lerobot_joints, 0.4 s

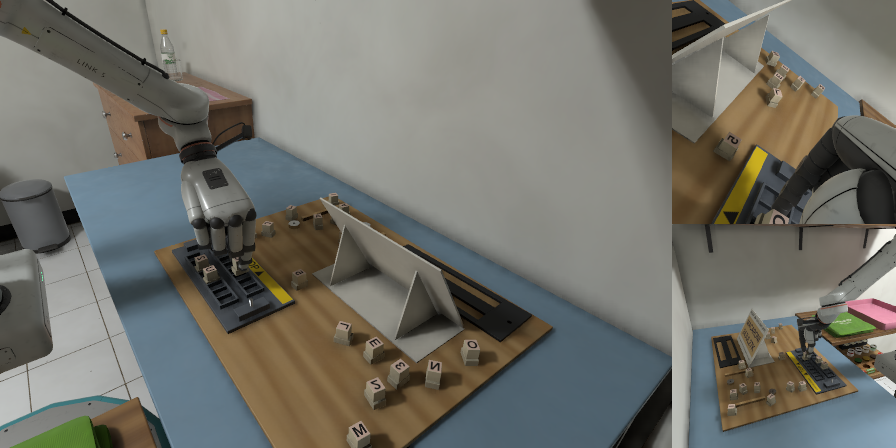R joints 6 9 120 -64 68 94, 516 -177 70, -1 0 -100, -1 -100 0, 5, tips 21 46 176, 23 81 178, 9 64 89, -14 60 79, -31 60 72. Torso joints 424. Base. Camera 295 -806 511, 51 71 -49, 81 -58 0
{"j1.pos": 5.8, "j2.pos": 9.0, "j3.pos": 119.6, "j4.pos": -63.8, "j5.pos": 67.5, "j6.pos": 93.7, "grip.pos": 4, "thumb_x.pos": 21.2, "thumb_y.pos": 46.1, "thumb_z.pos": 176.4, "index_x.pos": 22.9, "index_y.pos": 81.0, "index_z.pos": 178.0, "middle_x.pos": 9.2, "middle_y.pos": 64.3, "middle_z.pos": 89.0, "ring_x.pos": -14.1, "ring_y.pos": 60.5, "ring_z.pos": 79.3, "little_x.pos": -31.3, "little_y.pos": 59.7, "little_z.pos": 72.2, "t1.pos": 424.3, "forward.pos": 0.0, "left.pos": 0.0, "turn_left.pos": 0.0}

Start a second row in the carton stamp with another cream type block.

{"j1.pos": 5.8, "j2.pos": 10.7, "j3.pos": 120.5, "j4.pos": -64.3, "j5.pos": 65.5, "j6.pos": 96.6, "grip.pos": 0, "thumb_x.pos": 22.4, "thumb_y.pos": 58.5, "thumb_z.pos": 172.8, "index_x.pos": 24.6, "index_y.pos": 69.8, "index_z.pos": 174.1, "middle_x.pos": 9.2, "middle_y.pos": 64.2, "middle_z.pos": 88.7, "ring_x.pos": -14.5, "ring_y.pos": 60.5, "ring_z.pos": 79.6, "little_x.pos": -30.8, "little_y.pos": 59.7, "little_z.pos": 72.2, "t1.pos": 424.4, "forward.pos": 0.0, "left.pos": 0.0, "turn_left.pos": 0.0}
